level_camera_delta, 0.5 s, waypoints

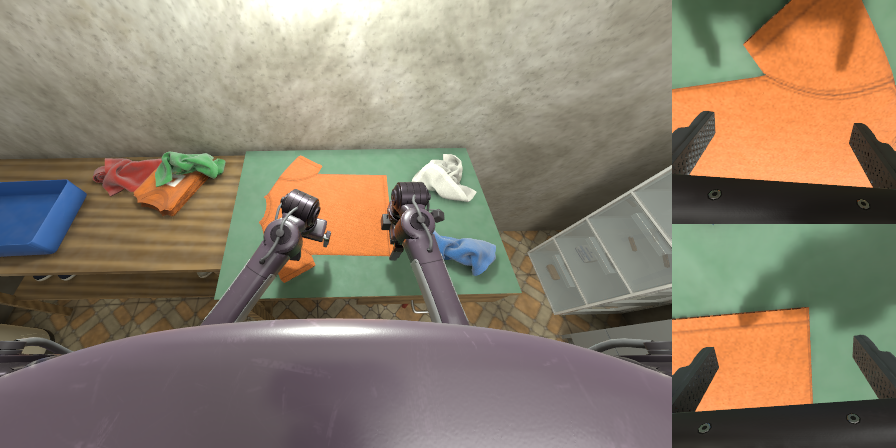R 166 669 333, 0 100 0, -3 0 -100, 110. L -88 653 327, -7 99 15, -97 -10 22, 110. Base. Head 0 60. Camera 741, 0 87 50, 100 0 0

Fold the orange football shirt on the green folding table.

R500500500 L474509473491560506500 B500500500
